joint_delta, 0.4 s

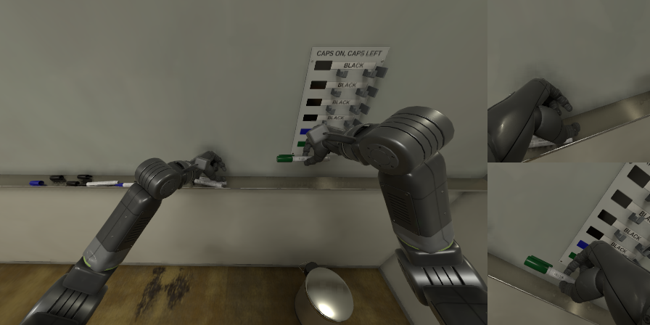R joints 75 28 -23 120 32 -104 42, 584 -171 959, 35 15 -92, 94 -3 35, 2, tips 15 35 124, 16 60 126, 7 45 63, -10 43 56, -22 42 50. L joints 61 24 -30 107 34 -68 48, 643 69 856, 29 -53 -80, -94 1 -34, 13, tips 15 -27 125, 15 -66 125, 6 -44 74, -10 -40 66, -22 -39 59. Torso joints 122. Base. Head 0 21. Camera 225 0 1205, 81 0 -59, 0 -100 0

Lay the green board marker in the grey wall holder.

R448558560565485587474498t502512496i502489496m500500500r500500500l501499500 Lt500500500i500500500m500500499r500500500l500500500 B500500500
